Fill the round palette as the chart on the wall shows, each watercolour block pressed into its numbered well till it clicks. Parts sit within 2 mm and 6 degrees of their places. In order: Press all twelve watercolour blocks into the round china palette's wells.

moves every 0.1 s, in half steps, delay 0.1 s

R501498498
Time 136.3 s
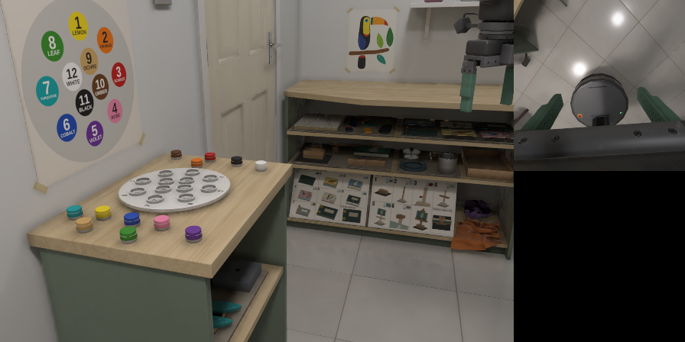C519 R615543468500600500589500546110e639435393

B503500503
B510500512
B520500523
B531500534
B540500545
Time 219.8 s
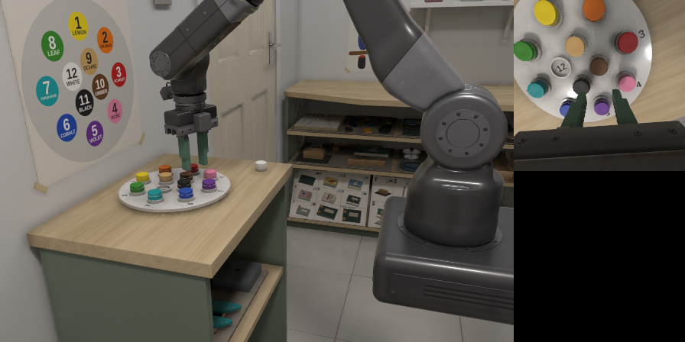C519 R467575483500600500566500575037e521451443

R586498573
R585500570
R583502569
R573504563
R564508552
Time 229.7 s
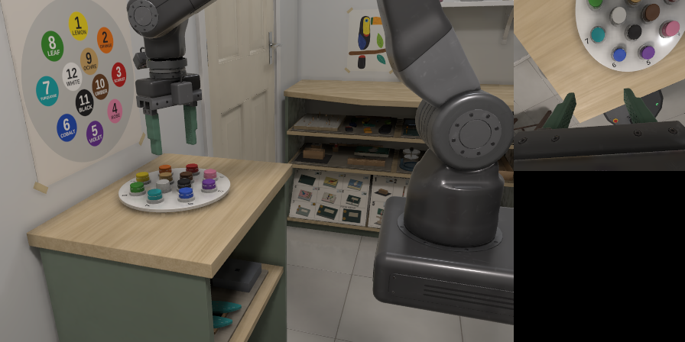C519 R462554447500600500566500575070e533441423

done
